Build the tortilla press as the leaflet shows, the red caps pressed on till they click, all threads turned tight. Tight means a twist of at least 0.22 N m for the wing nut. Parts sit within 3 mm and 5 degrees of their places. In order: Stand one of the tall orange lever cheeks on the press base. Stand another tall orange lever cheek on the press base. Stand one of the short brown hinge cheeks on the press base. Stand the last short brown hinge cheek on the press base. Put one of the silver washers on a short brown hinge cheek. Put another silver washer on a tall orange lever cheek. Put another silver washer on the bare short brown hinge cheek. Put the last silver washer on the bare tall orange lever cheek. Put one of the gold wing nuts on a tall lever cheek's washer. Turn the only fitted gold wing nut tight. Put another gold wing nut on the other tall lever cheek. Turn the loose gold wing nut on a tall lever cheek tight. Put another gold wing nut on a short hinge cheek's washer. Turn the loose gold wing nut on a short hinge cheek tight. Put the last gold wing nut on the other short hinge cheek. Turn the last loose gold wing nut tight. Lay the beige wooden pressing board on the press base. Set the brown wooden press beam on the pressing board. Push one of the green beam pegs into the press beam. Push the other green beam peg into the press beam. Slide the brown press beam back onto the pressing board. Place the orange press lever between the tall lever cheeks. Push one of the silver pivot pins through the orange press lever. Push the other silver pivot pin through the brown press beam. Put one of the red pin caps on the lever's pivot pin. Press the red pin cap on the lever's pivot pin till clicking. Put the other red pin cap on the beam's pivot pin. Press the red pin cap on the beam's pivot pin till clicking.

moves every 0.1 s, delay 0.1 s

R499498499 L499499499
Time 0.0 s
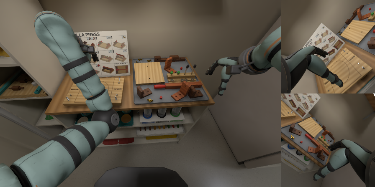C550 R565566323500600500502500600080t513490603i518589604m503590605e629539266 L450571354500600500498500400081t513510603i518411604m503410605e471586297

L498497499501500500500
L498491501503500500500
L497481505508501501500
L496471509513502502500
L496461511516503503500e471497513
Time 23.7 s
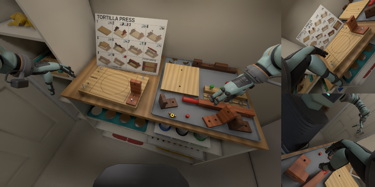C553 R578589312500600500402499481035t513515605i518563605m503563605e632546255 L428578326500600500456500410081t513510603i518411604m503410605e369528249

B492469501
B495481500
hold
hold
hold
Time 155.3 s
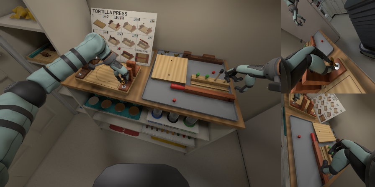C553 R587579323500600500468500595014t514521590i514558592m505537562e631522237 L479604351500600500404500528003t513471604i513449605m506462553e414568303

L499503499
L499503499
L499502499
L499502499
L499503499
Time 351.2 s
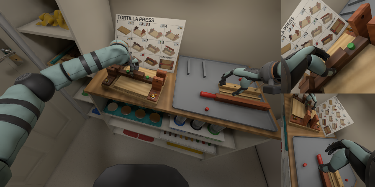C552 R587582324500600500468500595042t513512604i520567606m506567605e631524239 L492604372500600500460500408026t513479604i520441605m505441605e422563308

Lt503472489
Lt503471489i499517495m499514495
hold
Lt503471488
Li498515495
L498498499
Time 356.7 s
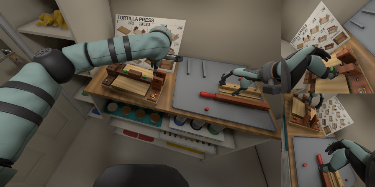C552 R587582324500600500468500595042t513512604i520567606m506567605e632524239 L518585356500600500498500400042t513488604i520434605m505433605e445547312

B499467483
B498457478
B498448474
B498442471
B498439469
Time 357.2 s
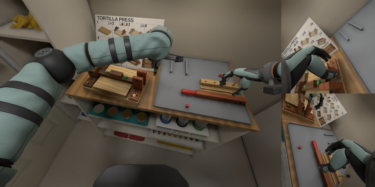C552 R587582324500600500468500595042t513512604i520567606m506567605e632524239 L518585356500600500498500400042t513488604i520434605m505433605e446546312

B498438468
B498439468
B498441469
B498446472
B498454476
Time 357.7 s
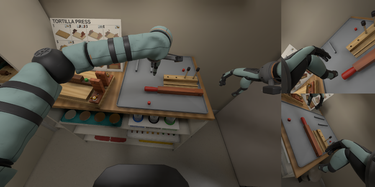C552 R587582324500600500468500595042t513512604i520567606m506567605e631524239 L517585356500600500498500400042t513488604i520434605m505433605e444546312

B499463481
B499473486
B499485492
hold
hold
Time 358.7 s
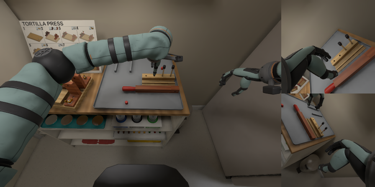C552 R587582324500600500468500595042t513512604i520567606m506567605e632524239 L518585356500600500498500400042t513488604i520434605m505433605e445547312

hold
L497513499
L498529499
R500499499 L499542499
L499548499
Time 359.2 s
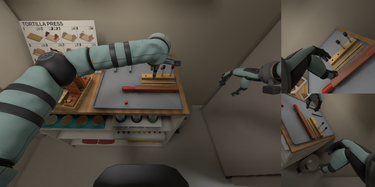C552 R587582324500600500468500595042t513512604i520567606m506567605e632524239 L517592356500600500498500400042t513488604i520434605m505433605e444551312

L499542499
L498530498500501499500
L498515498
hold
hold
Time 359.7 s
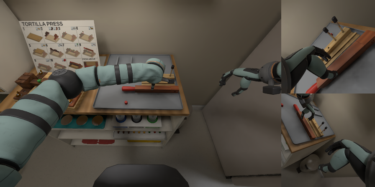C552 R587582324500600500468500595042t513512604i520567606m506567605e631524239 L517612356500600500497500400042t513488604i520434605m505433605e444562311

hold
hold
L498507499
L498515499
L498515499
L499512498
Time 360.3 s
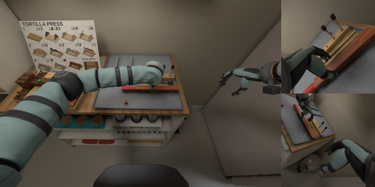C552 R587582324500600500468500595042t513512604i520567606m506567605e631524239 L517615356500600500497500400042t513488604i520434605m505433605e444564310

L499506499
L499501499
hold
Lt500497500i500503500m500502500
Lt500491500i500508500m500508500
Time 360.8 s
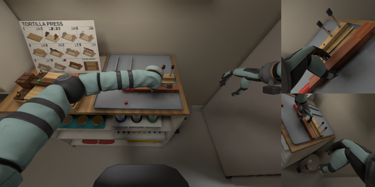C552 R587582324500600500468500595042t513512604i520567606m506567605e631524239 L517619356500600500497500400042t513488604i520434605m505433605e445566310

Lt500488500i500512500m500512500
Lt500493499i500503499m500503499
Lt500501500i500499500m500501500
Lt501489497i499505498m500505498
Lt502477493i499513497m499512496
Lt503470488i498517495m499515494
Lt503471489i498515496
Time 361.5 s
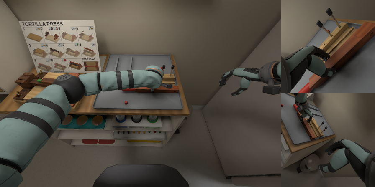C552 R587582324500600500468500595042t513512604i520567606m506567605e631524239 L517619356500600500497500400025t513479604i520442605m505442605e445566310

Lt503470489i498515496m500515495
hold
Lt503471488
hold
hold
hold
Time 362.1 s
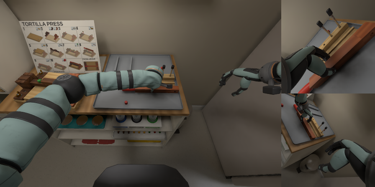C552 R587582324500600500468500595042t513512604i520567606m506567605e631524239 L517619356500600500497500400024t513479604i520442605m506442605e445566310

L498486499t503472489m498514494
L495472499
L482465499
L467463499e468478503
L457464499500501500500
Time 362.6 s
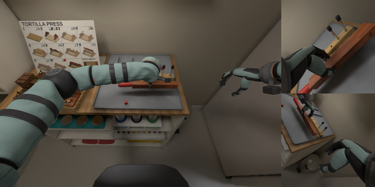C552 R587582324500600500468500595042t513512604i520567606m506567605e631524239 L511608356501600500497500400024t513479604i520442605m504442605e440562311

L452465499500502500500
L450465499
L450466499499501501500
L450468499499502501500
L448471499
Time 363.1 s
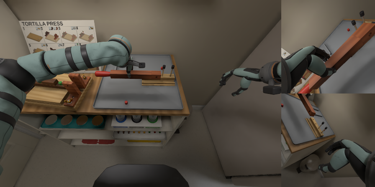C552 R587582324500600500468500595042t513512604i520567606m506567605e632524239 L486590356500600500494500400024t513479604i520442605m504442605e416550307

L445476499500501500500
L443481499500501500500
L441486499500501500500
L441491499500502500500
L442495499
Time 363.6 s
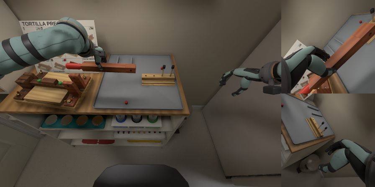C552 R587582324500600500468500595042t513512604i520567606m506567605e632524239 L455580356501600500492500400024t513479604i520442605m504442605e392544293

L442497499500501501500t501472489
L442498498500501501500
L441499498500501500500
L442498499500501500500
L442498499500501501500
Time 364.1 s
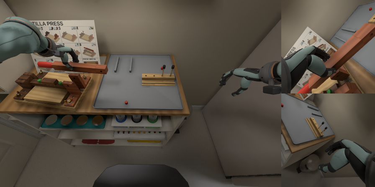C552 R587582324500600500468500595042t513512604i520567606m506567605e632524239 L422579356501600500489500401024t512479604i520442605m504442605e377542274

L442498499500502501500
L443498499
L444499499500501500500
L448503499
L466511499500501501500
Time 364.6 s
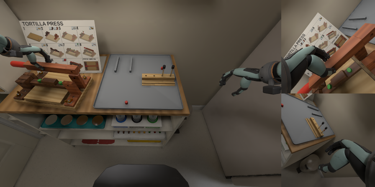C552 R587582324500600500468500595042t513512604i520567606m506567605e632524239 L390580357501600500486500401024t512479604i520442605m504442605e372539262

L485517498
L496511498
L500502499
hold
hold
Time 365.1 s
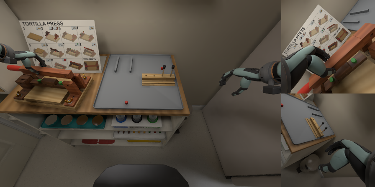C552 R587582324500600500468500595042t513512604i520567606m506567605e632524239 L383586357500600500486500401024t512479604i520442605m504442605e371541261

hold
hold
L502498499
hold
L502498499
hold
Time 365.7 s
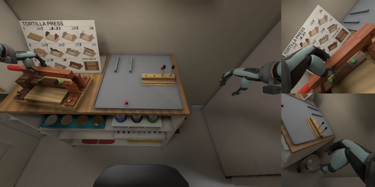C552 R587582324500600500468500595042t513512604i520567606m506567605e632524239 L384586357500600500486500401024t512479604i520442605m504442605e371541261

hold
hold
L501500498501500499500
L502502497501500498500
L501503497501500498500
L501502498
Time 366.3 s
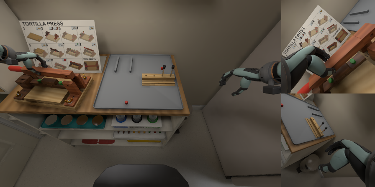C552 R587582324500600500468500595042t513512604i520567606m506567605e632524239 L385587357502600501486501401024t512479604i520442605m504442605e371541260

L501500499
hold
L500498499
hold
Lt503472489i498516495
L501500498
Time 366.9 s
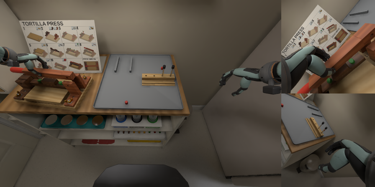C552 R587582324500600500468500595042t513512604i520567606m506567605e632524239 L385588356503600501486502401024t512479604i520442605m504442605e371541260

L501502498
L501503499
L501504499
L500503499
L500503499
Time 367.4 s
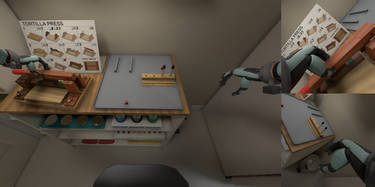C552 R587582324500600500468500595042t513512604i520567606m506567605e632524239 L385591356502600501486501401024t512479604i519442605m504442605e371542260

L500503498
L500503498
L500503499
L501503499
L501503499
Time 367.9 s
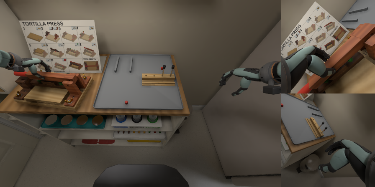C552 R587582324500600500468500595042t513512604i520567606m506567605e632524239 L385594356502600501486501401024t512479604i519442605m504442605e371543260

L500503499
L500503499
L501503498
hold
hold
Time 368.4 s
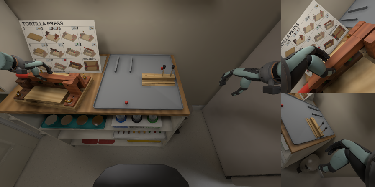C552 R587582324500600500468500595042t513512604i520567606m506567605e632524239 L385596356503600501486502401024t512479604i519442605m504442605e371545261

hold
Rt500499500i500501500m500499500
Rt500494501i498507501m499491496
Rt500487501i496515501m498478483
Rt500481499i495519498m499473467
Rt500483498i494514497m501481464
Rm501492475
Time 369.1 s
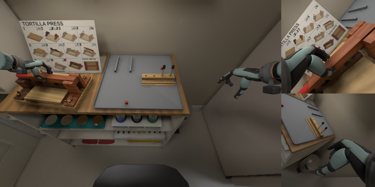C552 R587582324500600500468500595053t513497605i516584606m504541581e632524239 L385596356502600501486502401024t512479604i519442605m504442605e370545261

hold
Rm500499496
hold
R497499504499501502500t500510501i500494501m500500499 L500499499t501485496i500509498m501508497
R492501515498501506500t500515501i500489501 Lt500499500i500501500m500501500
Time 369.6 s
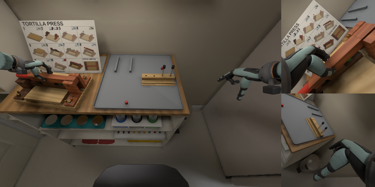C552 R587582324500600500468500595060t513490603i513588604m505536563e632524239 L385596356502600501486502401024t512479604i519442605m504442605e371545261

R486502527497502510500t500515501i500489501 Lt500501500i500499500m500499500
R481504537496504514500t500512500i500488500 Lt500501500i499498500m499499500
R477505543495504516500t500513500i500488500 Lt500501500i500498500m499498500
R475506545495504517500t500513500i500488500 Lt500502500i500497500m500497500
R474506545496504517500t500510500i500489500 L500492499t500506500i500495500m500494500
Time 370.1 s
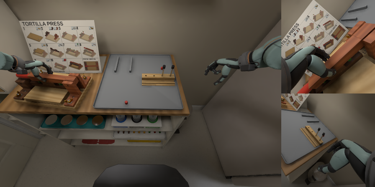C552 R576584343475597492473501596029t513511605i513569605m505537562e632546258 L385597356502600501486501401030t512482604i519440605m504440605e370545261

R474505545496504517500t500502500i500497500 L500479498t501505500i501497500m501496500
R475505545497505517500t500498500i500499500 L509473490500502500500t501503500
R476506544497505517500t500502500i500497500 L525477476500505500500m501500500
R477507543497505518500t501505499i501493499m500500499 L537482466500507500500
R477507542498505517500t500502500i500498500m501500500 L542487461499508501500
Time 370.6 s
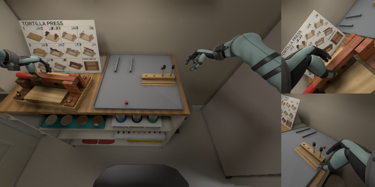C552 R561588368444582487480502598020t513517605i513562605m505537562e618562281 L392587350502600501481502402038t513486604i520436605m505435605e370538256

R480510533499504513500t500504499i500496499m501500500 L543490460499509501500
R485515518500503507500t501509498i501492498m500500498 L543491460499509500500
R492513506501502503500t500499500i500501500m499500500 L538492464499507500500
R498505501 L530493472499506500500
Rt499495501 L519495482
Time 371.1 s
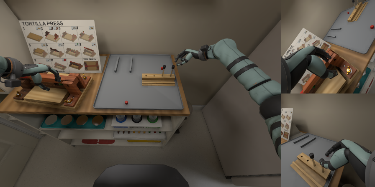C552 R552594380430571487484501599011t513523604i513556604m505537561e604570292 L413582330500600501467500406038t513486604i520436605m505435605e371525244

R501499499m500500501 L508497492499502499500
L502499498
hold
hold
hold
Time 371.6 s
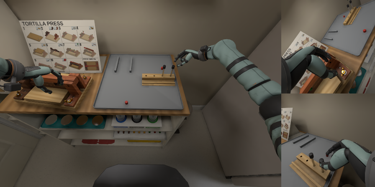C552 R552594381431571488484501599016t513519604i513560605m505536562e604571292 L417582327500600500464500407038t513486604i520436605m505435605e371524243

hold
R502498498
R502499498
hold
R501498499
hold
R500499498
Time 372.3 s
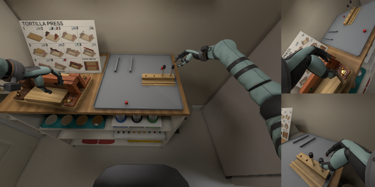C552 R553594381431571488484501599017t513519604i513560605m505536562e604571291 L417582327500600500464500407038t513486604i520436605m505435605e371524243

R496504498499500500500
R492510498498500499500
R491511498
R492508498
R496504498
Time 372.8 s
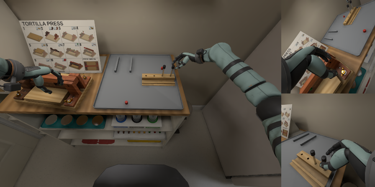C552 R550599380431571487484503599017t513519604i513560605m505536562e603572292 L417582327500600500464500407038t513486604i520436605m505435605e371524243

R499500498
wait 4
R500498499
hold
R500499499
hold
R500498499
hold
hold
R502499499
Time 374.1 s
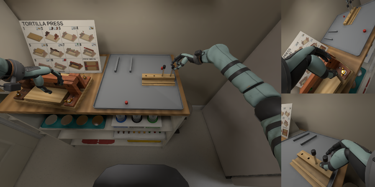C552 R549600380431571487484503599017t513519604i513560605m505536562e602573292 L417582327500600500464500407038t513486604i520436605m505435605e371524243

Rt500505500i500496500
R501498499t500511500i500491500
Ri500489500
Rt500502500i500498500
Rt501506498i501494498m500500498
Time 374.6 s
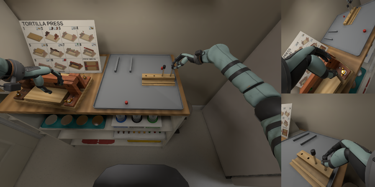C552 R549600380431571487484503599005t513527605i513553606m505536562e602573292 L417582327500600500464500407038t513486604i520436605m505435605e371524243

Rt501513496i502489496m500500497
Rt502515495i502486495
Rt501515495i502486495m500500497
hold
Ri502486495m500500497
